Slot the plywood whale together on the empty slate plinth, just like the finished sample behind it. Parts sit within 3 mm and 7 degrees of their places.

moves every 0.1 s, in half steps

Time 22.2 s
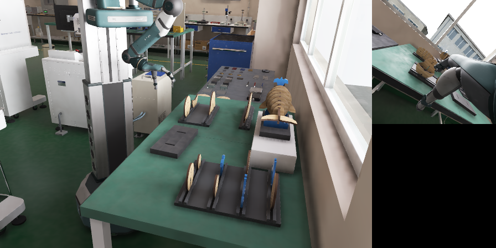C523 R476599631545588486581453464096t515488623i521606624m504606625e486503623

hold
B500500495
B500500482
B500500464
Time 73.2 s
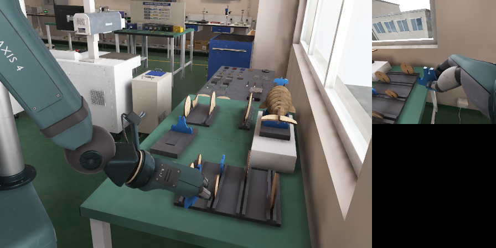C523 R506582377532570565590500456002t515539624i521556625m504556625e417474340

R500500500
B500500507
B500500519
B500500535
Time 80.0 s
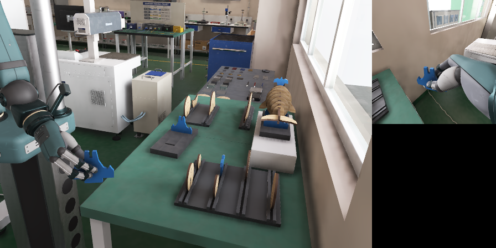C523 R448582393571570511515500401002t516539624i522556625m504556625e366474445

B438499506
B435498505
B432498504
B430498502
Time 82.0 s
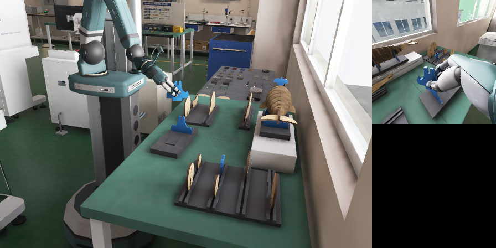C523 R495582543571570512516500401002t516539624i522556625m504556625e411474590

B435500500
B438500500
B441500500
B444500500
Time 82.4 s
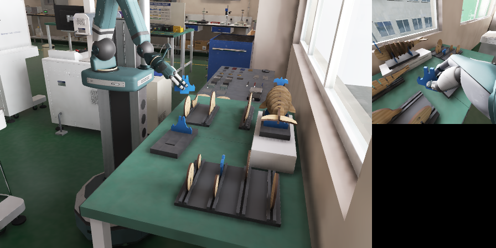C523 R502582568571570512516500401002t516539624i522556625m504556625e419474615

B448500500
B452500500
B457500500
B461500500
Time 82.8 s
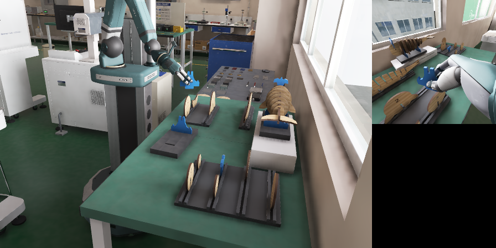C523 R507582584571570512516500401002t516539624i522556625m504556625e424474635

B465500500
B470500500
B475500500
B480500500
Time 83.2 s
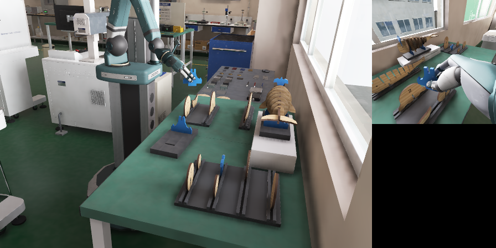C523 R511582597571570512516500401002t516539624i522556625m504556625e428474647

B484500500
B489500500
hold
B499500495
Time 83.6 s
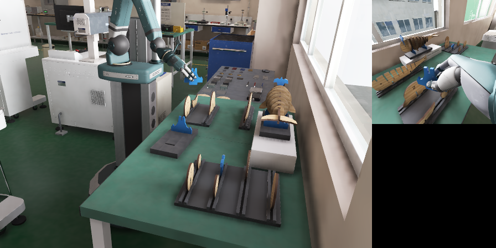C523 R512582601571570512516500401002t516539624i522556625m504556625e430474652

B500500481
B500500462
R498500500 B500500446
B500500438
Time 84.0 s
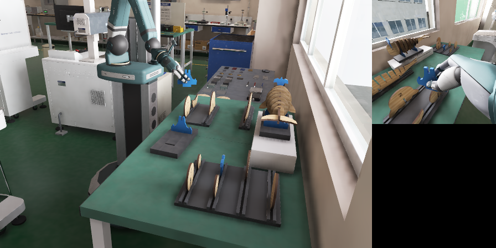C523 R504582592572570505507500400002t516539624i522556625m504556625e427474650

B500500439
B500500447
B500500463
B500500482
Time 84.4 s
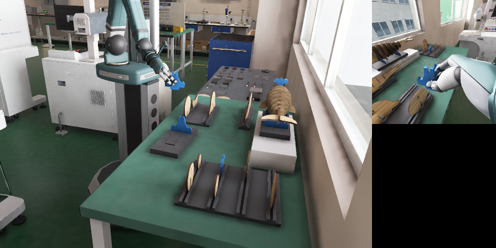C523 R490582580572570494492500400002t516539624i522556625m504556625e422474649

hold
R502498502
hold
R500500500
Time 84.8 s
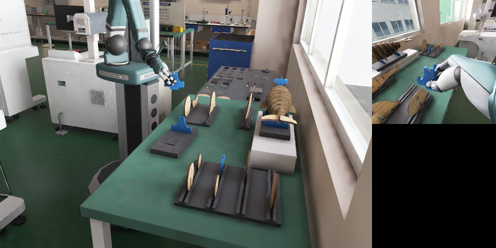C523 R489582579572570494491500400002t516539624i522556625m504556625e422474649

hold
hold
hold
R504500480500502500500
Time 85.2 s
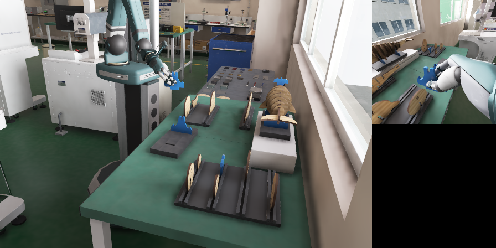C523 R490582579572570494491500400002t516539624i522556625m504556625e422474649

R509500457500504500500
R513502429500508500500
R513502409498510500500
R511502397498510500500
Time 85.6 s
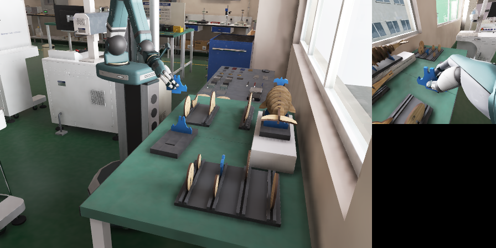C523 R492582567571570490487500401002t516539624i522556625m504556625e426476642

R507504392498512500500
R503502390498512500500
R497502389498512500500
R493502391496512500500
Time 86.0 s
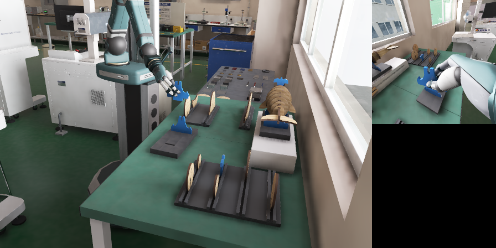C523 R494583542570569484478499402002t516539624i522556625m504556625e431482630

R487502390496512500500
R483502390498512500500
R481504391498512500500
R477512393498512500500
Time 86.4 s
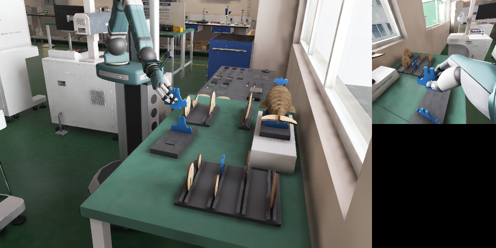C523 R492584519569569478471498404002t516539624i522556625m504556625e433490619

R476524399498510500500
R478552419498508500500
R482578444498506500500
R487596470
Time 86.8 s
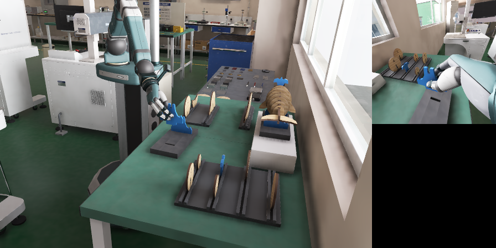C523 R489596505567569474467498406002t516539624i522556625m504556625e434501607

R491598489498502498500
R494584499
R496562500
R498534500
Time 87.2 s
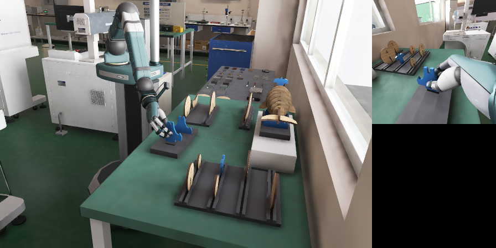C523 R488612504568569473466497406002t516539624i522556625m504556625e437512599

hold
R498500500
R498500500
hold
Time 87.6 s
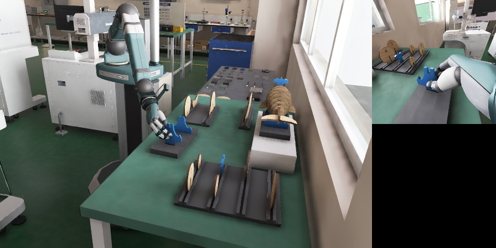C523 R488613504568569473466497406002t516539624i522556625m504556625e437513599

hold
Rt500506499i499495499m500498500
hold
hold
hold
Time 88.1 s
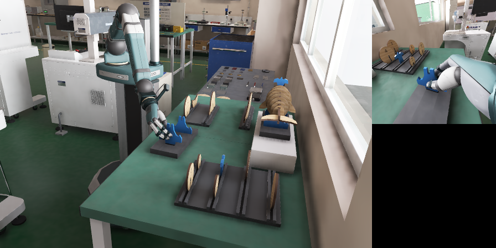C523 R488613504568569473466497406002t515539625i521556626m504556626e437513599

R500500502498498502500
R498504502496498502500
R498508502496498502500
R500512500
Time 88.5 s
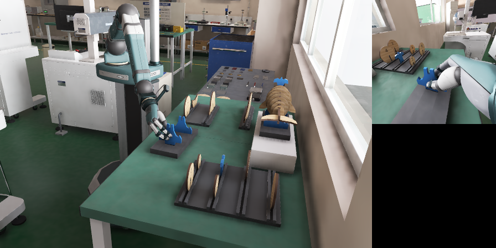C523 R488613504567569473467495406002t515539625i521556626m504556626e437514598

R500510500
hold
hold
hold
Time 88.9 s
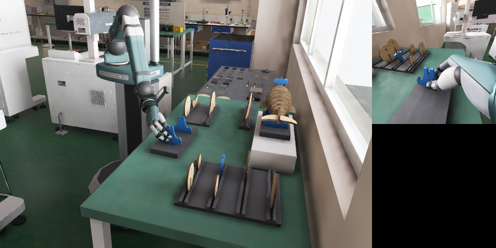C523 R488615504567569472467495406002t515539625i521556626m504556626e437515598

hold
R500502502
R500504502502500500500
R500508500
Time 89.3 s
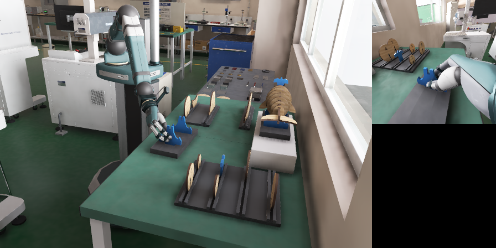C523 R488615504567569473467495406002t515539625i521556626m504556626e438515598

R500508500
R500508500
hold
hold
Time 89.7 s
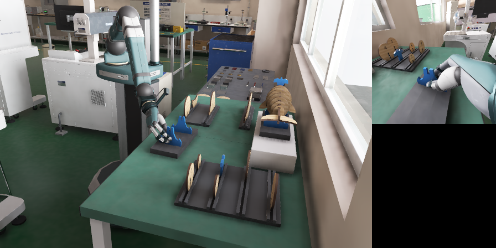C523 R488617504567569473467495406002t515539625i521556626m504556626e438516597

Rt500505499i500497499
Rt500502500i500499500m500499500
Rt500499500i500501500m500501500
Rt500497500i500503500m500503500
R500502500t500495500i500505500m500505500
Rt500491499i500509499m500508499
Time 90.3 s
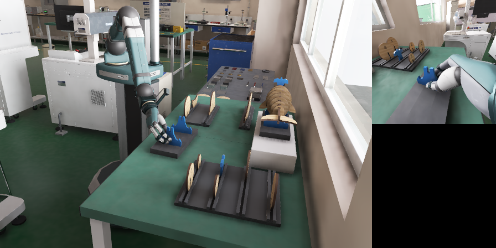C523 R488617504567569473467495406008t515536625i521559626m504559626e438516597

Rt500494499i500505499m500505499
Ri500502499
Ri500499500
Rm500499500
R498498502t500501500
R489488505
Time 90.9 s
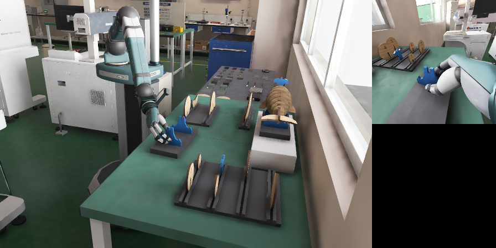C523 R488617504567569473467495406018t515530624i521563625m504563625e438516597

R479476510500502502500
R466458515500502502500
R462442516500504502500
R473424511
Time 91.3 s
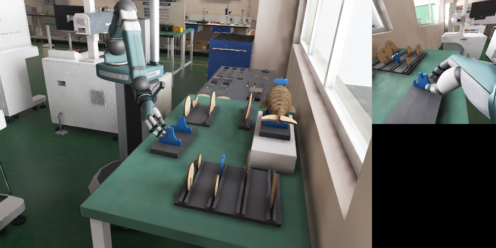C523 R482609507566570471465495406017t515531624i521563625m504563625e434508601

R487418507
R498428502
R500450500
R500474498
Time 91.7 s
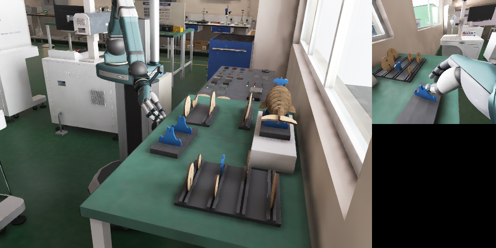C523 R480595508565570471465495407017t515531624i521563625m504563625e431499608

hold
hold
hold
B496500504
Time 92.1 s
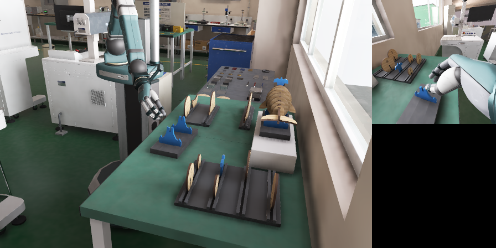C523 R480594507565570471465495407017t515531624i521563625m504563625e431498608

B485500517
B469499535
R507496507 B455498552
B446497562
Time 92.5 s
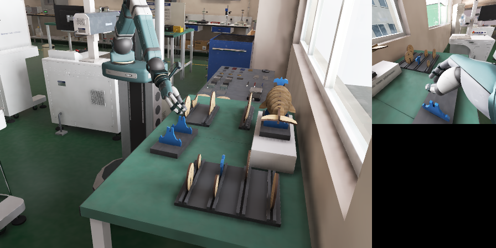C523 R506594528568570479475495403017t515531624i521563625m504563625e443498619

R500498502 B442497566
B444497563
B451497555
B464498541
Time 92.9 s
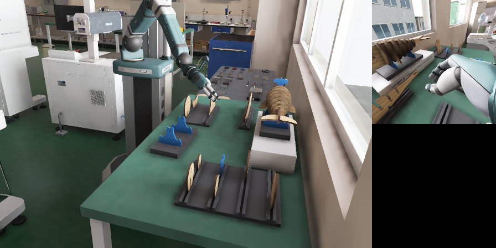C523 R541594566571570491493494400017t515531624i521563625m504563625e463498645

B480499521
R494502495
R495502493
hold
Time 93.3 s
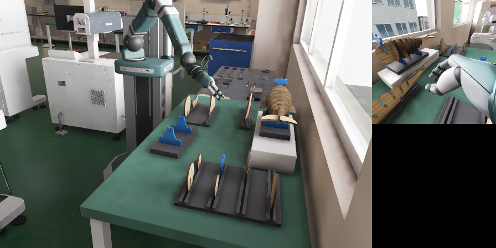C523 R543594570571570492494495400017t515531624i521563625m504563625e466498651

hold
hold
R500500500
hold
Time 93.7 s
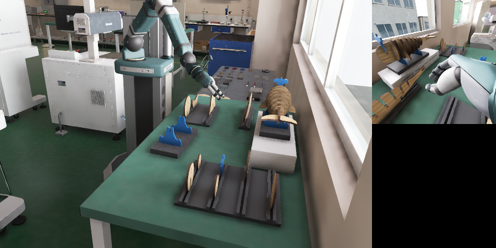C523 R543594570571570492494495400017t515531624i521563625m504563625e466498651

hold
hold
R500500500
R506498503497496506500
R514498505495490512500
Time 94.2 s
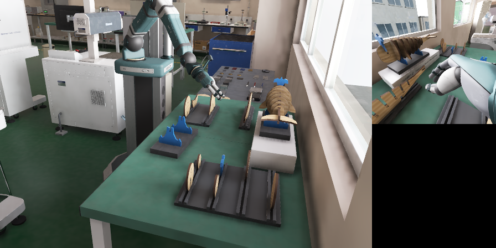C523 R544594570570571493495494400017t515531624i521563625m504563625e467498651

R523498506492484517500
R531498509490480523500
R535496512489476525500
R535496514487474527500
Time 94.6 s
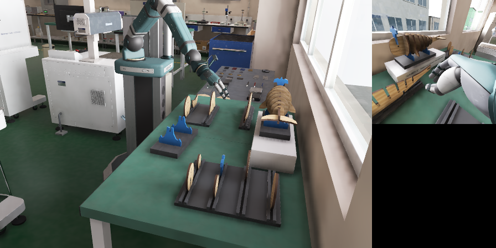C523 R549594572561579496508489401017t515531624i521563625m504563625e469499652

R535498514487474527500
R535498514489474525500
R537498514489474525500
R535496514488474523500
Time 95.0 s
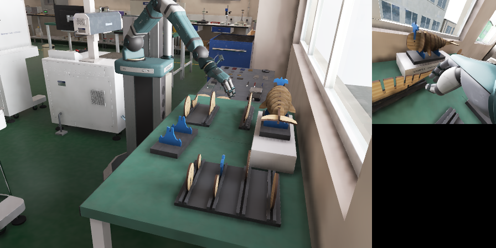C523 R556594575544590499531484406017t515531624i521563625m504563625e472501653

R535496516488472523500
R535498516488472523500
R535500516488472523500
R536498518488472523500
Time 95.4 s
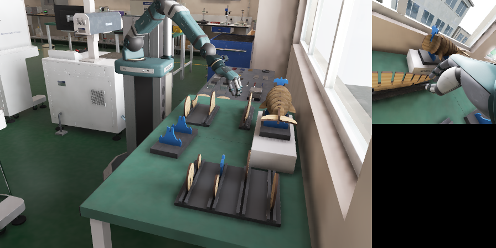C523 R562594578529596497552482416017t515531624i521563625m504563625e475503654

R534498518488472521500
R534498518488472521500
R534498518488472521500
R534500520488470521500
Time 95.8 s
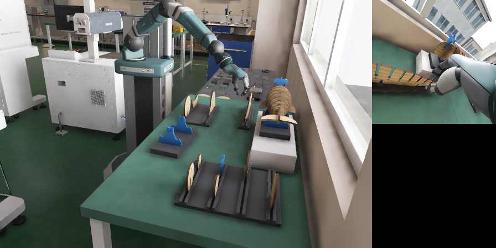C523 R569593581514599493570485430017t515531624i521563625m504563625e479507654

R534500520488470521500
R534498520488470521500
R532500519488470519500
R532500521488470519500
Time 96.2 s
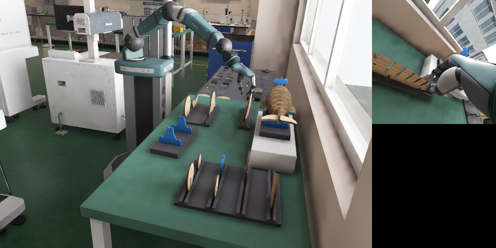C523 R575593584502599486585491448017t515531624i521563625m504563625e484511655

R532500521488470519500
R530500519490472517500
R524502519493476513500
R519502514493482509500
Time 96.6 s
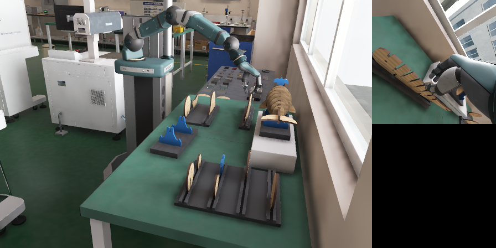C523 R581594588493597478594499466017t515531624i521563625m504563625e488516656

R509502507495490506500
R504502502
hold
hold
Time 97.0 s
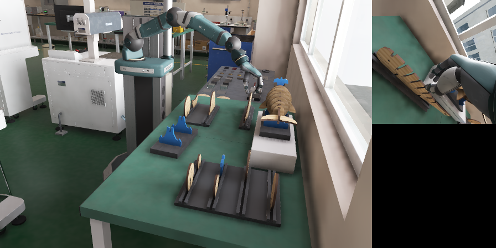C523 R582594589492597476596501471017t515531624i521563625m504563625e489517656

R500500502
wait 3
R500516502
R500532502
R500546502
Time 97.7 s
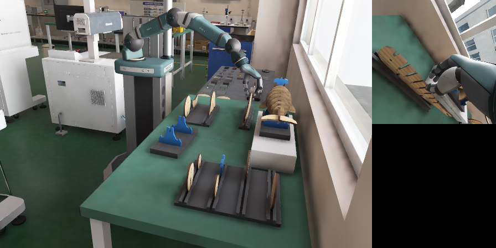C523 R582597589492597476596501471017t515531624i521563625m504563625e489518656

R500548500498500498500
R498550502
R498550502
R500548500
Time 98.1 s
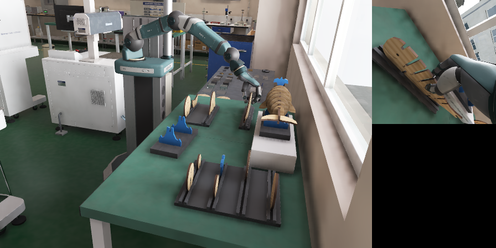C523 R582608589493597476596500471017t515531624i521563625m504563625e491522655

R500548500
R498546500
R498542502
R500526502
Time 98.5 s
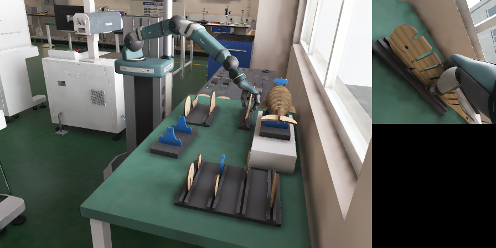C523 R582617589492597476596500471017t515531624i521563625m504563625e492527653

R500512500
R500502500
hold
Rt500505500i500496500m500495500
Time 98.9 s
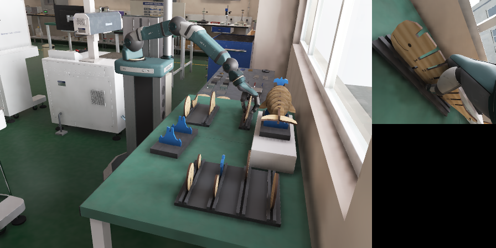C523 R582619589493597476596500471017t515531624i521563625m504563625e493528653

hold
Rt500505500i500496500m500495500
Rt500505500i500495500m500495500
Rt500505500m500495500
